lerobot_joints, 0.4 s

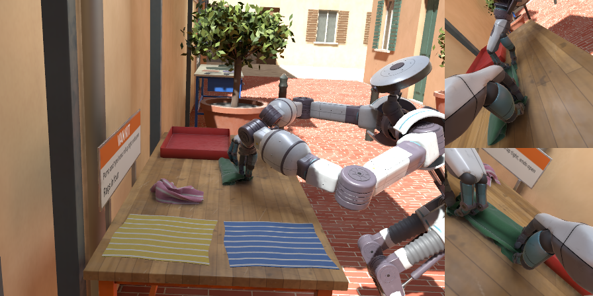R joints 124 45 -86 111 53 -68 60, 806 -81 874, 10 2 -99, 97 23 10, 14, tips 22 41 153, 30 75 154, 6 77 155. L joints 109 44 -63 94 100 -72 -35, 782 120 870, 1 -3 -100, -19 98 -3, 10, tips 23 -47 150, 30 -75 153, 6 -79 153. Torso joints 270. Base. Camera 881 1900 1459, 0 -97 -26, -100 -2 4
{"right_j1.pos": 124.3, "right_j2.pos": 44.5, "right_j3.pos": -86.4, "right_j4.pos": 111.0, "right_j5.pos": 53.1, "right_j6.pos": -68.1, "right_j7.pos": 59.6, "right_grip.pos": 12, "right_thumb_x.pos": 21.7, "right_thumb_y.pos": 41.2, "right_thumb_z.pos": 152.9, "right_index_x.pos": 29.6, "right_index_y.pos": 75.0, "right_index_z.pos": 154.4, "right_middle_x.pos": 5.8, "right_middle_y.pos": 76.6, "right_middle_z.pos": 154.8, "left_j1.pos": 108.9, "left_j2.pos": 44.5, "left_j3.pos": -63.1, "left_j4.pos": 94.2, "left_j5.pos": 99.6, "left_j6.pos": -72.3, "left_j7.pos": -34.8, "left_grip.pos": 8, "left_thumb_x.pos": 22.6, "left_thumb_y.pos": -46.9, "left_thumb_z.pos": 149.6, "left_index_x.pos": 29.9, "left_index_y.pos": -74.8, "left_index_z.pos": 152.5, "left_middle_x.pos": 6.0, "left_middle_y.pos": -78.9, "left_middle_z.pos": 153.0, "t1.pos": 270.3, "forward.pos": 0.0, "left.pos": 0.0, "turn_left.pos": 0.0}

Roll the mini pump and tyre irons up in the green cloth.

{"right_j1.pos": 124.2, "right_j2.pos": 44.5, "right_j3.pos": -86.4, "right_j4.pos": 111.0, "right_j5.pos": 53.0, "right_j6.pos": -68.1, "right_j7.pos": 59.6, "right_grip.pos": 0, "right_thumb_x.pos": 22.2, "right_thumb_y.pos": 52.2, "right_thumb_z.pos": 150.7, "right_index_x.pos": 29.6, "right_index_y.pos": 68.3, "right_index_z.pos": 152.8, "right_middle_x.pos": 5.8, "right_middle_y.pos": 72.3, "right_middle_z.pos": 153.2, "left_j1.pos": 108.9, "left_j2.pos": 44.6, "left_j3.pos": -63.1, "left_j4.pos": 94.1, "left_j5.pos": 99.7, "left_j6.pos": -72.3, "left_j7.pos": -34.9, "left_grip.pos": 1, "left_thumb_x.pos": 22.6, "left_thumb_y.pos": -51.3, "left_thumb_z.pos": 148.6, "left_index_x.pos": 29.9, "left_index_y.pos": -71.0, "left_index_z.pos": 151.5, "left_middle_x.pos": 6.1, "left_middle_y.pos": -74.4, "left_middle_z.pos": 152.7, "t1.pos": 270.3, "forward.pos": 0.1, "left.pos": 0.0, "turn_left.pos": 0.0}
